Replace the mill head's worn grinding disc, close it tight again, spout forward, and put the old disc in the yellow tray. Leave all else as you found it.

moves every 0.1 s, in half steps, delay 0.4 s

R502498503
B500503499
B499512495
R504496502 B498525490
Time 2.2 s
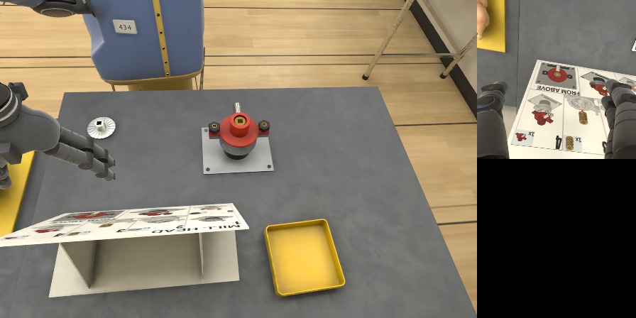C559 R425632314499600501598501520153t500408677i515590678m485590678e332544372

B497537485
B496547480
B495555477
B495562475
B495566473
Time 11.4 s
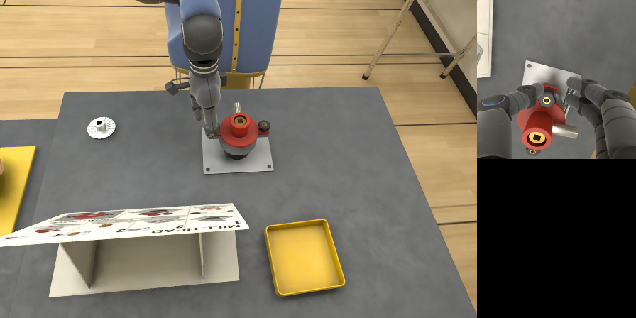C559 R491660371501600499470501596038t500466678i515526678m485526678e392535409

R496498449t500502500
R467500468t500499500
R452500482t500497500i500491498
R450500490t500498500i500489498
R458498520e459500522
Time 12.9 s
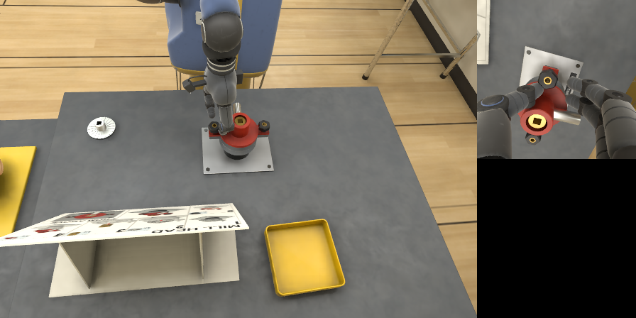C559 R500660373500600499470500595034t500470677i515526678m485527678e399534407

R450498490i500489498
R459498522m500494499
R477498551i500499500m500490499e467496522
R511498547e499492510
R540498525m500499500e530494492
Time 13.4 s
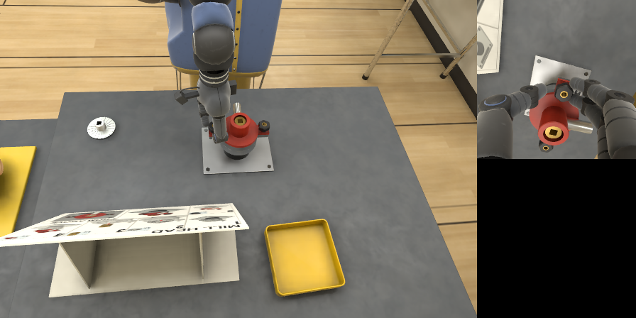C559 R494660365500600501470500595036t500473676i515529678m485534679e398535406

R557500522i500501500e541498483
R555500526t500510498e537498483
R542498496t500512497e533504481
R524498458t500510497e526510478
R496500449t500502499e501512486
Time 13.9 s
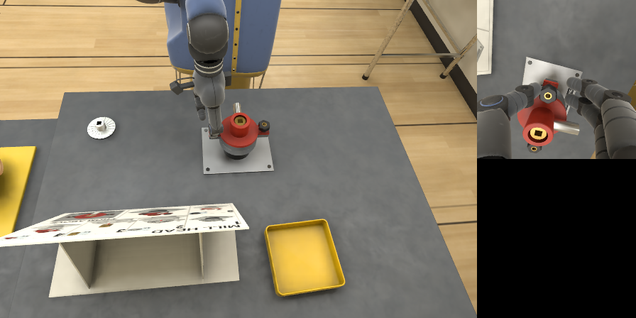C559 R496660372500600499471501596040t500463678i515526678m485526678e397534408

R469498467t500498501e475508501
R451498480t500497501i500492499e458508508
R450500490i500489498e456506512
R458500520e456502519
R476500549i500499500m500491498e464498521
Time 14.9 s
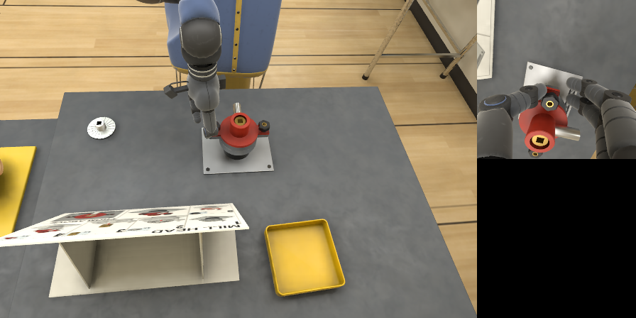C559 R490660370501600500470500595032t500471677i515525678m485527678e392535409

R524498458t500510498e526510478
R494498450t500501500e501512486
R469500472t500498500e475508501
R468498500i500492499
R483498519i500489498
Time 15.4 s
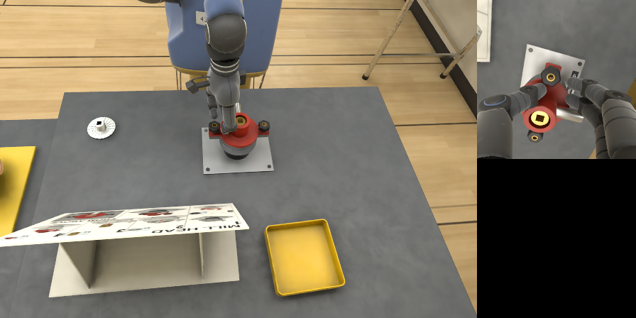C559 R501660371500600500470500595031t500473676i515526678m485526678e401533406

R495496519
R501496509i500498500
R502498503t500499500i500501500
hold
R502498499
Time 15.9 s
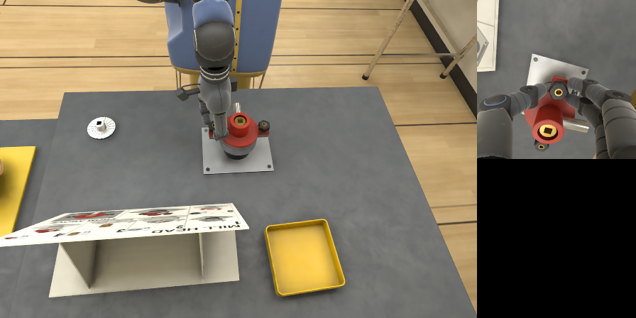C559 R496660368500600500470500595031t500473676i515526678m485527678e398535406

R506498487
R506498475
R486498476
R462498487e469504511
R457500521m500492498e455500522
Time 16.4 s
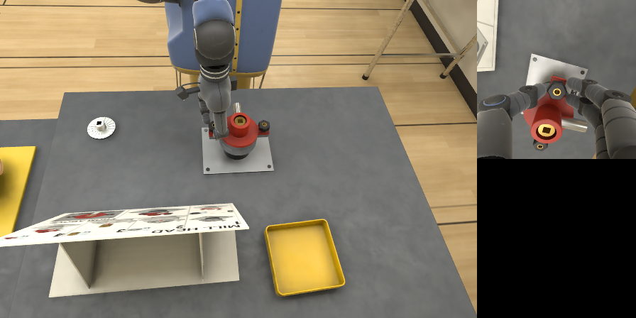C559 R496660368500600500470500595032t500472676i515526678m485527678e398534407

R471500554m500489498e460498523
R511498549e495496508
R546496527m500499500e532496491
R564496523t500503500m500501500e545496483
R563498528t500510498e543496482
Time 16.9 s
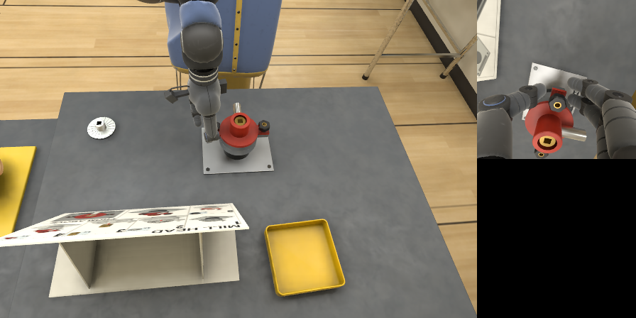C559 R490660367501600500470500595033t500472676i515527678m485528678e394535408

R545498494t500513498e536502479
R525498453t500510498e530510476
R493500444t500501500e501514486
R465500465e470510501
R446498479t500497501i500491499e455508510
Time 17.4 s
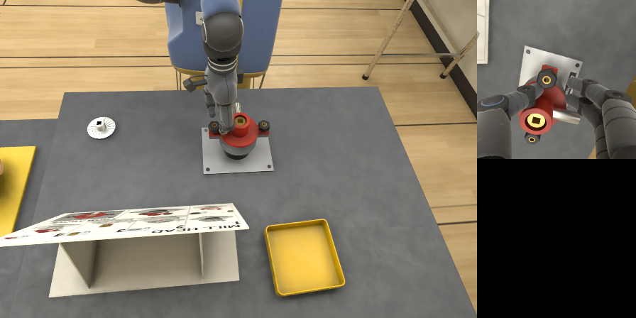C559 R500660374500600500470500595034t500470677i515527678m485526678e400533407

R445498488i500488498e453506514
R455498522i500492498m500493499e455502522
R474500555i500498500m500489499e461498525
R512498551i500501500m500494499e496494509
R544496528i500502501m500499500e531494489
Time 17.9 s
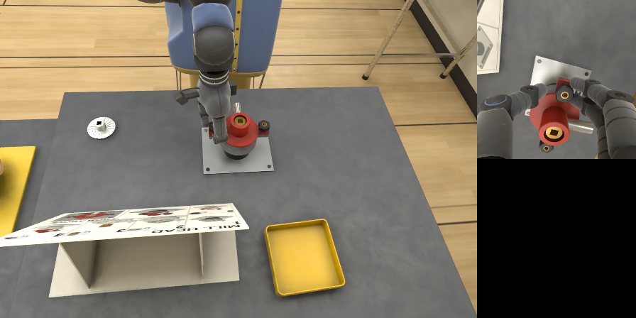C559 R493660364500600501470500595036t500473677i515527678m485535679e396535407

R564498523e544496481
R563498528t500510497e543498482
R546498496t500513497m500501500e537502480
R525498453t500510497e530508476
R493500444t500501500e503512485
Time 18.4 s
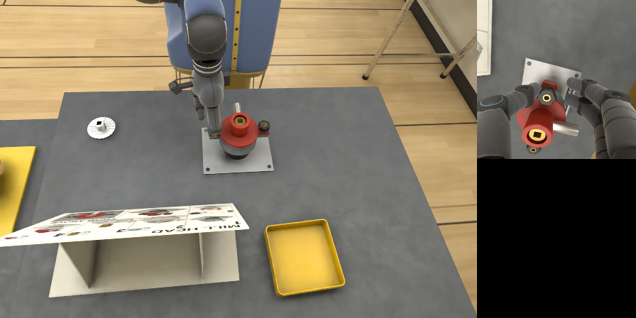C559 R496660372500600499471501596041t500462679i515526678m485525678e397533408

R464498463t500498501e470510501
R446498479i500491498e455510510
R446498490i500488497e453508514
R455500522t500499500i500492498m500493499e454502520
R473500553i500499500m500489498e460498523
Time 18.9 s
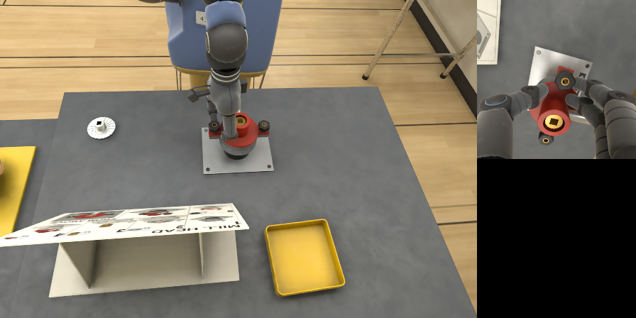C559 R500660366500600501470499595035t500474676i515536680m485526678e403534405

R511496549m500494499e496494509
R544496528i500502501m500499500e532494491
R564498523e545494483
R563498528t500510498
R545498494t500512498m500501500
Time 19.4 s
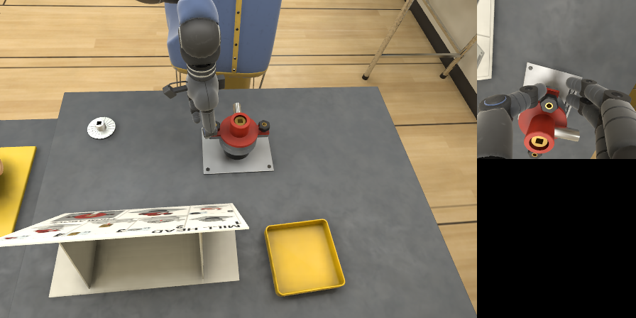C559 R489660370501600500470500595032t500472677i515525678m485526678e392535410

R525498453t500509498
R493500444t500501500
R465498465t500498500e474506504
R448498479i500491498e457504514
R447498489i500488497e454504516
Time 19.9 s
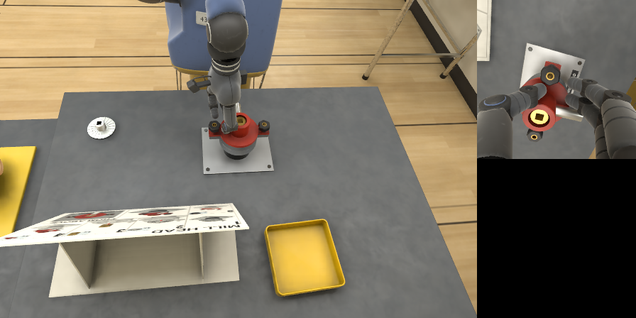C559 R502660369500600500470500595030t500474676i515526678m485526678e403534405

R455500522i500492498e454502520
R474500555i500499500m500489498e460498523
R512498551e496494509
R544494528i500502501m500499500e530494492
R563498524e544496481
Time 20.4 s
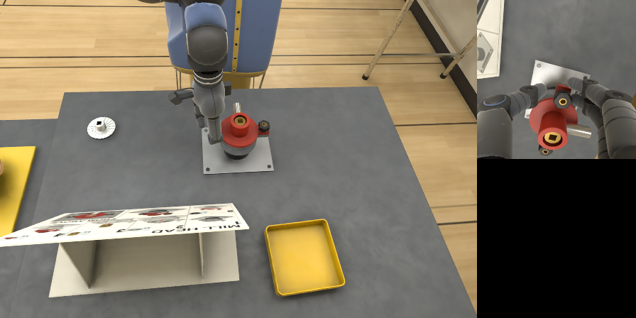C559 R490660365501600500470500595033t500472676i515525677m485530679e394535408

R560500527t500510498e543498482
R543498494t500512498e536504479
R525498453t500509499e530510476
R494500446t500501500e503512485
R465500465t500498501e473510502
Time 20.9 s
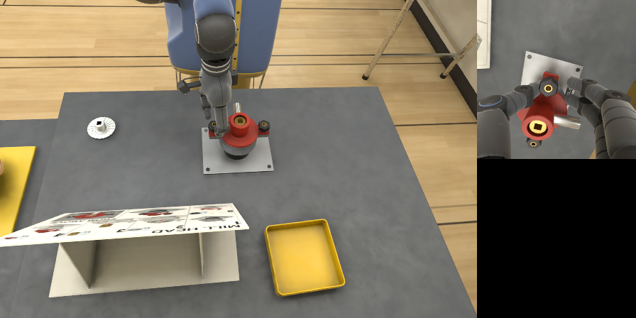C559 R498660373500600500470500595039t500465678i515526678m485526678e398533408

R447498478i500491498e456508512
R447498489i500488497e453506514
R456498524t500499500i500492498e454500520
R472500556i500499500m500489498e460498523
R512498551e494496510
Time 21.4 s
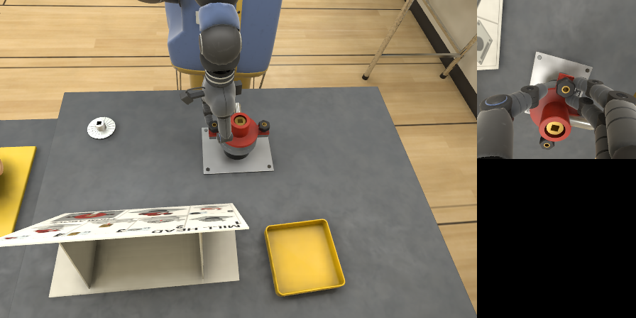C559 R497660365500600501470499595036t500474676i515534680m485529679e401534406

R543496526i500502501m500499500e529496490
R563498524e544496481
R560500527t500510498e543496482
R544498495t500512497e537502480
R527498452t500509498e530510476
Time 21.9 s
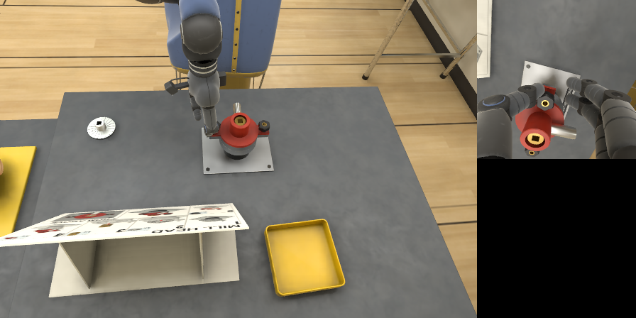C559 R491660371501600499471501596038t500465678i515525678m485526678e393534410

R495500445t500501500e503512485
R467500468t500498501e475508501
R465494500i500491498
R480490521i500488498
R494492522i500491498
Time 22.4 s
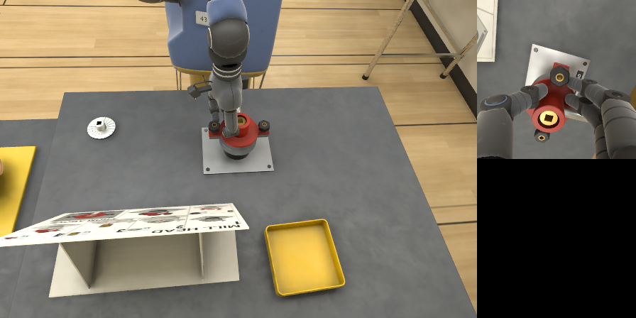C559 R502660368500600500470500595031t500475676i515531679m485526678e404533406

Ri500498500
Ri500501500
hold
Ri500502500
hold
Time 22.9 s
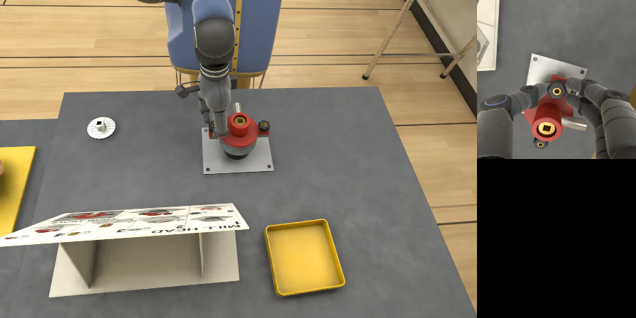C559 R496659368500600500470500595031t500473677i515524678m485527678e398533408

Rt500505500i500495500m500494500
Ri500495500
Rt500505500m500494500
Rt500500499i500495500m500494500
Ri500499500m500494500
Ri500501500m500498500
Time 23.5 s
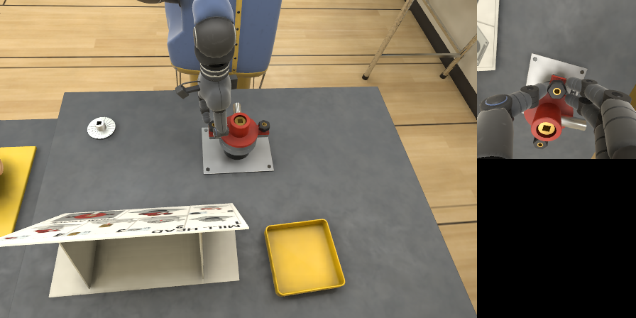C559 R496659368500600500470500595027t500475677i515524678m485524678e398533408

Rt500508498i500497499m500497498
Rt500513497i500493498m500494497
Rt500509498i500495498m500496498
Rt500508498i500494498m500494498
Rt500509497i500492498m500493498
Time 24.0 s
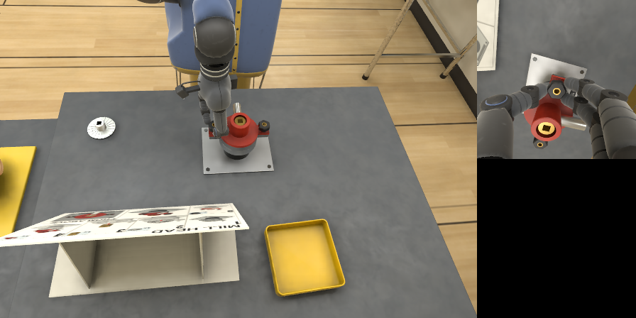C559 R496659368500600500470500595024t500474676i515522678m485519679e398533408

R502498503500480500500t500510496i500492497m500492497
R502496503500446500500
R502496503500426500500t500511496i500492497e508488514
R504494502498430501500t500513496i500491497m500492497
R502492503498446501500t500514496i500490497m500490497
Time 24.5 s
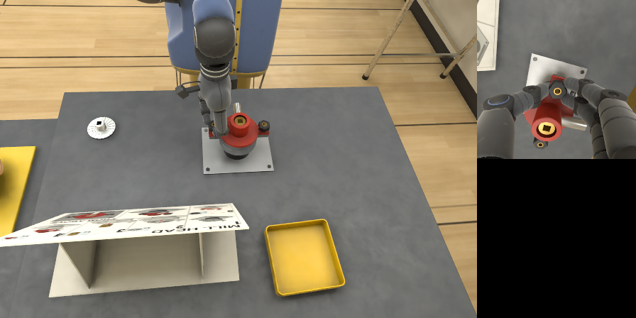C559 R496659368500600500469500595020t500477676i515521678m485518678e398533408

R501490502500460500500t500514495i500489496m500490496
R501486502500472500500
R503480501500484500500
R504478502500492500500t500512496i500491497m500492497
R504482502t500509497i500492498m500493498
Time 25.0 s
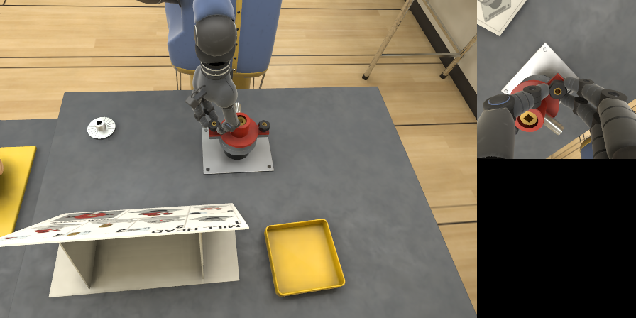C559 R496658368500600500423500564020t500477676i515521678m485518678e400530411

R501488502
R501492502
hold
hold
hold
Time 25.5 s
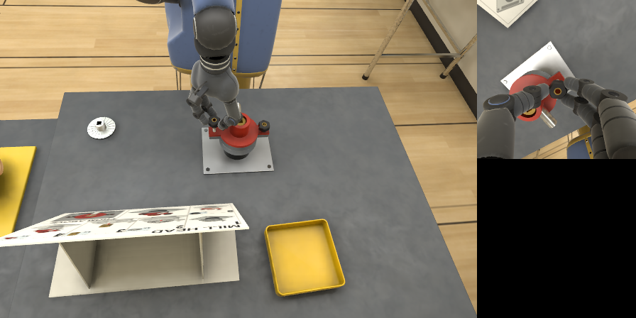C559 R496654368500600500417500555020t500477676i515521678m485518678e400528414

R503478501e503490512
R498462501
R472468500
R444494496
R428526491
R430552492e452524493
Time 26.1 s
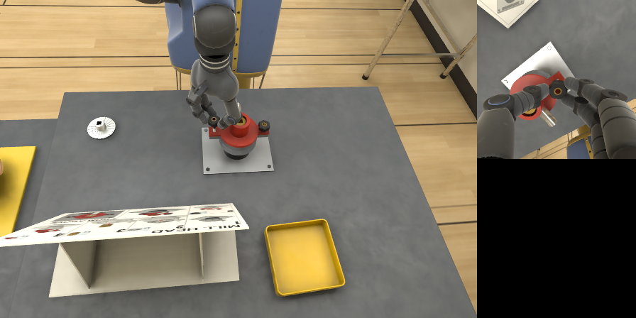C559 R496653368500600500417500555020t500478676i515521678m485518678e400527415

R451576496e470530476
R474590499t500511497i500490497m500491497e486536460
R486594499t500512495i500489496m500490496
R491588501t500514495i500488496m500489496
R492574502
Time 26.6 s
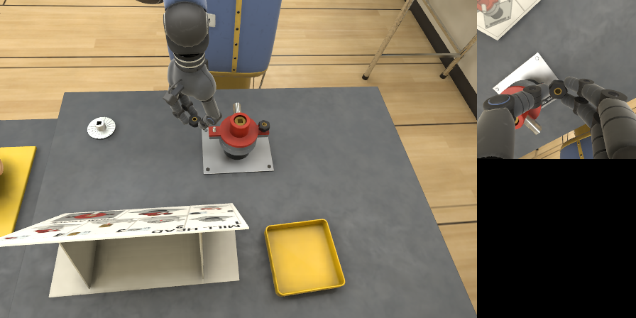C559 R482654366501600501417500555020t500478676i515521678m485518678e389529418

R495560503
R498542501
R501528502e495526475
R501512502t500509497i500492497m500493498e493520483
hold
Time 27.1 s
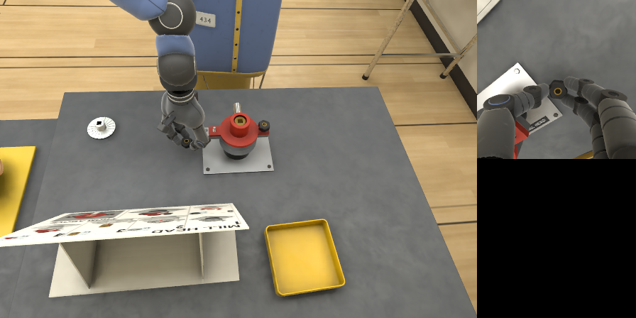C559 R477678366500600501417500555019t500478676i515521678m485518678e387539407

hold
hold
Rt500505499i500496499m500496499
Rt500499500i500499500m500499500
Rt500499500i500501500m500501500
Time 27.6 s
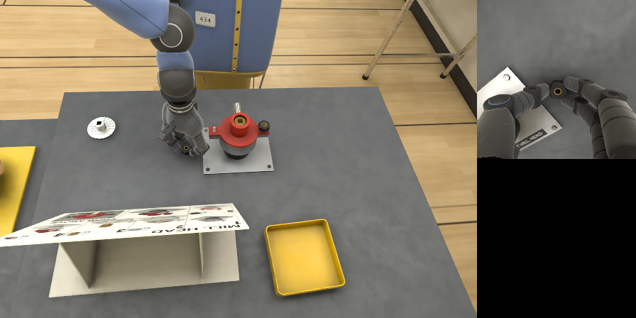C559 R477685366500600501417500555020t500478676i515521678m485518678e387544402

Rt500498500i500503500m500503500
Rt500497500i500504500m500504500
Rt500492500i500509500m500511500
Rm500511500
Ri500505500m500508500
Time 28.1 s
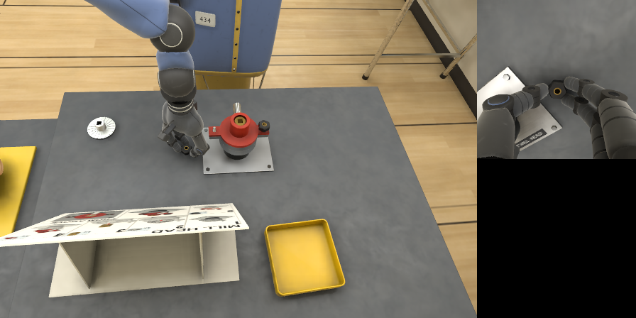C559 R477685366500600500417500555023t500475677i515522678m485519678e387544402

hold
hold
hold
hold
R504476502t500504499i500498499m500497499
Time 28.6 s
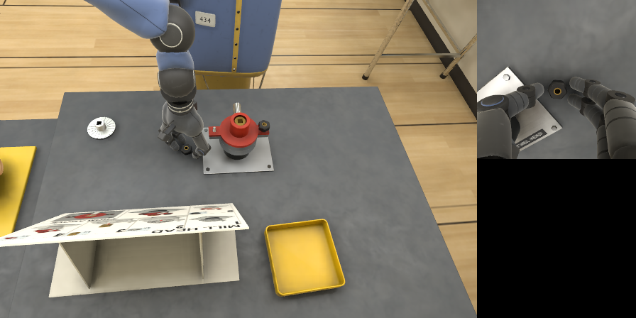C559 R477685366500600500417500555041t500467677i515531678m485531678e387544402

R504450502t500514496i500490497m500489497
R505426504500508500500t500504499i500497499m500497499
R508416502500520500500t500513496i500490498m500490497e494468541
R513412502500530500500t500496502i500502502m500502502e501466541
R518412503501534502500t500504500i500498500m500497500
R526416505501538502500t500493503i500504502m500504502
R537422504500538500500
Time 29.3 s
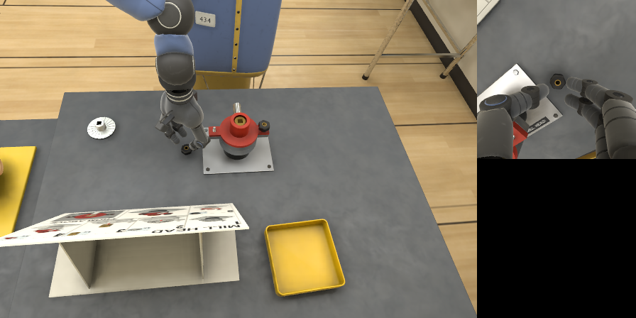C559 R477674366501600500419501559027t500476675i515525676m485525677e385541406

R555440507500538500500t500495501e535480508
R571456510501538502500e552482493
R583472511501538502500e560490479
R587482509502538499500e560496472
R588492511502538499500
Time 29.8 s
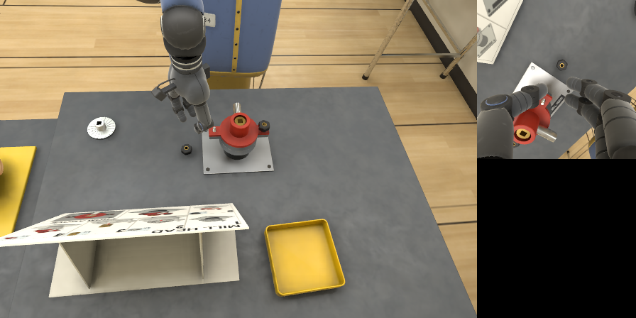C559 R484653367501600500442501582030t500473677i515526678m485526678e387533415

R588494511499538498500
R588498511499538498500
R586500512500538500500e565510469
R583508511500538500500e565512469
R578520510499536498500e560518465
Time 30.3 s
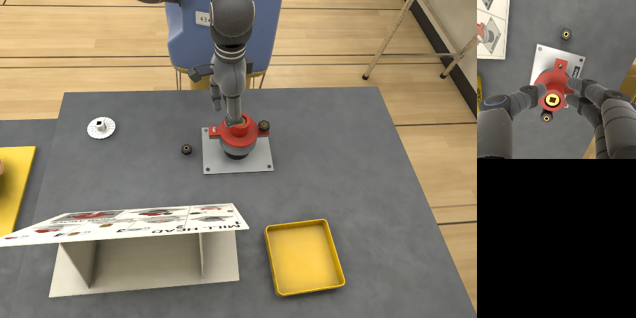C559 R505647369500600500474500597032t500472677i515526678m485526678e403529411

R555538507501526497500e541526460
R531552505501512497500
R512550505499504498500
R504536502
R504518502500500500500
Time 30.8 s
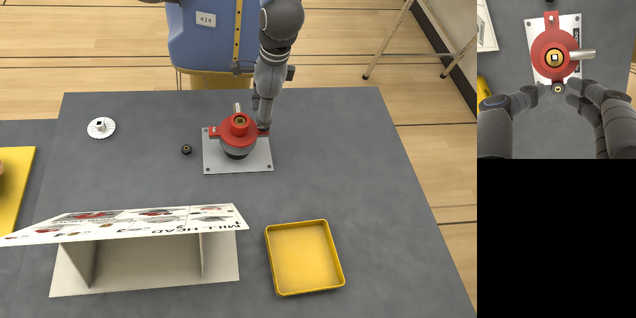C559 R526650371500600500508500600032t500472677i515526678m485526678e421532403

hold
hold
R501498502
hold
hold
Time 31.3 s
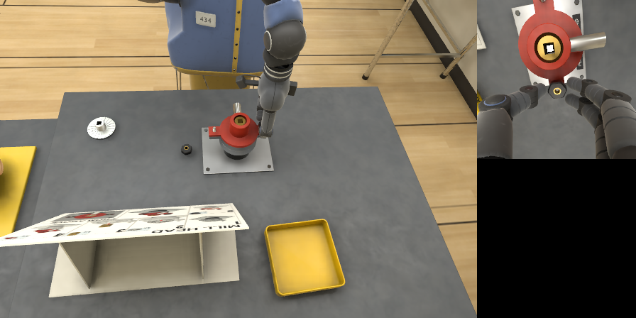C559 R529660371500600500511500599032t500472677i515526678m485526678e426537396

R499498487
R492500475
R474500483
R457500502e458498508
R466500536i500496499m500492498e464494514
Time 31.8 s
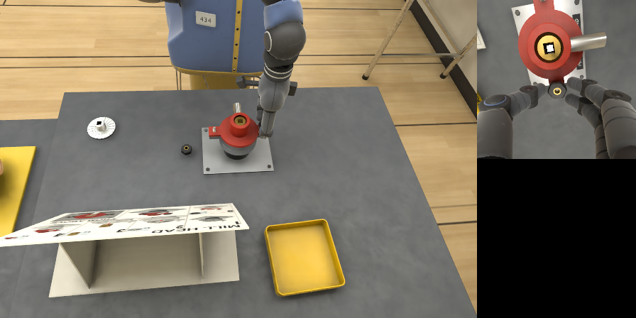C559 R529660371500600500511500599032t500472677i515526678m485526678e426537396

R494498561m500488497e487492510
R528498544m500493499e521496500
R552498509m500499500e545500490
R565500496i500501500e555506486
R567500500t500508498e554506489
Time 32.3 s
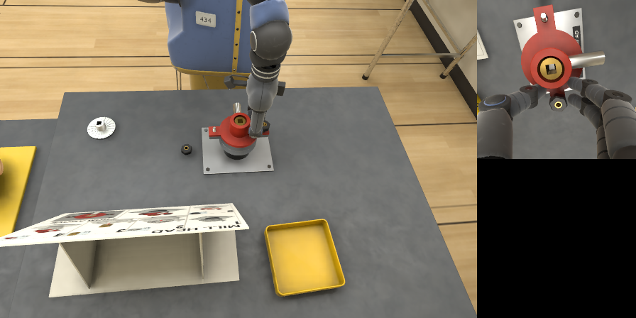C559 R522661373501600500511500599033t500472676i515527678m485529678e419537397

R540498477t500512498m500501500e533508490
R504496447t500510498e505510488
R470498453t500502500i500499500e474508492
R452500482t500499500i500499500e454504501
R440500500i500490498e444500507
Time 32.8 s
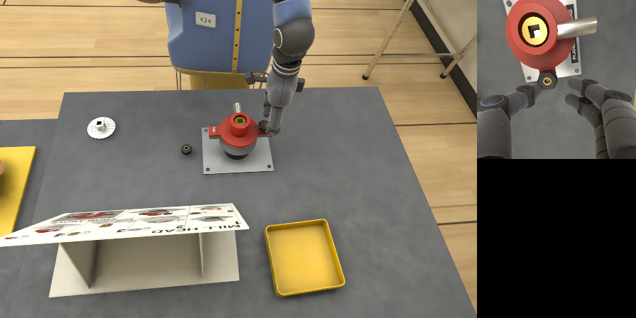C559 R535661375500600500511500599035t500469677i515527678m485526678e430537396

R444500512t500498500i500487497e445500509
R465502539i500491498m500492499e464496510
R496500560i500498500m500488498e489494509
R530496543i500502501m500494499e522496501
R552496509m500499500e545500490
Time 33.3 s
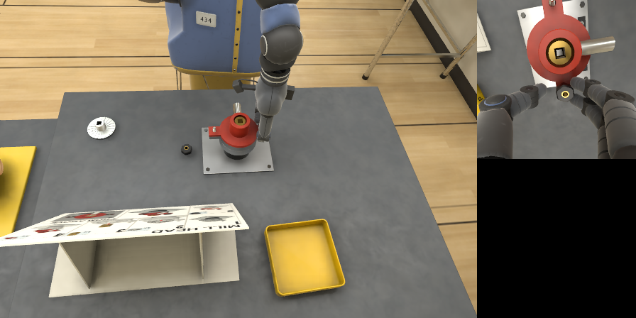C559 R526660368501600500511499599037t500473676i515529678m485536679e424537396

R563498498t500502500e555504486
R566500501t500509499e555506486
R540500477t500512498m500501500e532508488
R505498446t500511498e506510490
R471498454t500502499e475508494
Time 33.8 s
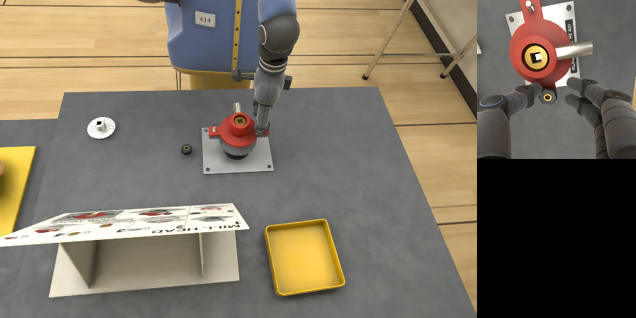C559 R528660375500600500512500599040t500463678i515526678m485525678e423536397

R451500484t500498500e454504501
R440500500i500490498e444500507
R446500511i500487497e445500509
R465500539m500492499e464496510
R494500561i500499500m500488498e489494509
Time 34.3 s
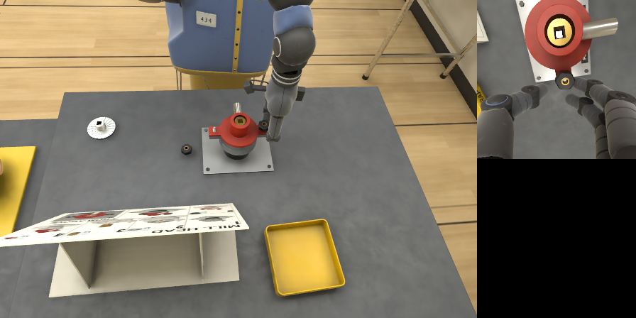C559 R531660368500600501512499599034t500475676i515536680m485526678e430537395

R530498543i500502501e522494501
R552498509m500499500
R565498496
R567500500t500508499
R540498477t500512498
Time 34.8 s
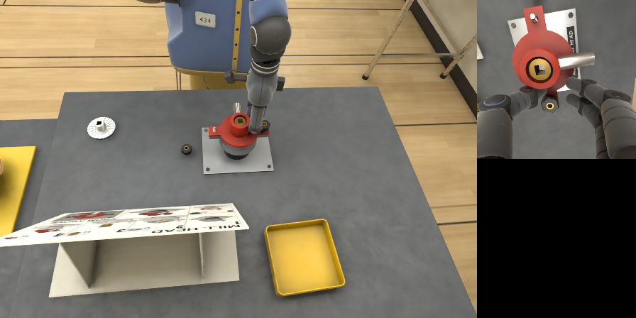C559 R523661376501600500511500599031t500472676i515525677m485526678e419536398

R504496447t500510498e506508490
R471498454t500502500e476506495
R453500483t500499500e455502503
R440502500t500497500i500490498e444500507
R446500511t500498500i500488497
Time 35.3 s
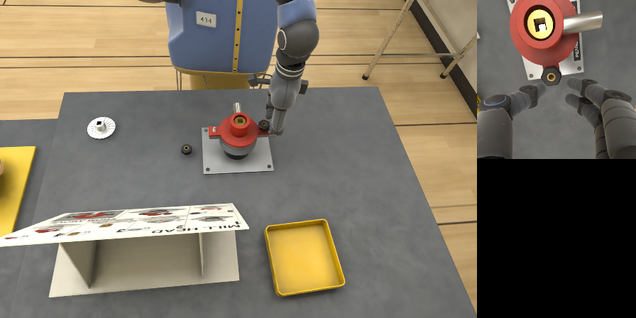C559 R535660371499600500511500599031t500473677i515526678m485526678e431537395

R465500539i500492498m500492498
R496500560i500499500m500488497
R530498543m500494499
R552496509i500502501m500499500e545498494
R565498496e555500491
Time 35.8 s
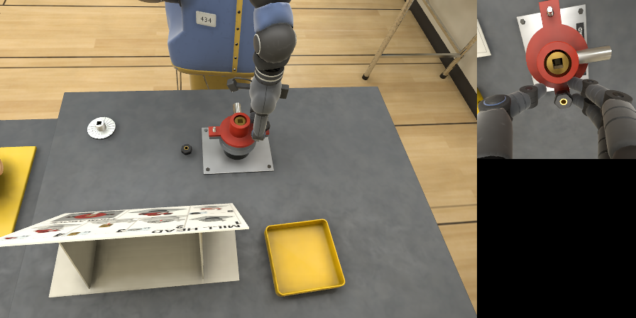C559 R523660369501600500512500599036t500472676i515526677m485534680e421537397

R567500500t500508498e554504489
R540498477t500512498e532508488
R504496447t500510498e506510490
R470498453t500502500e475508494
R452500482t500498500e454504501
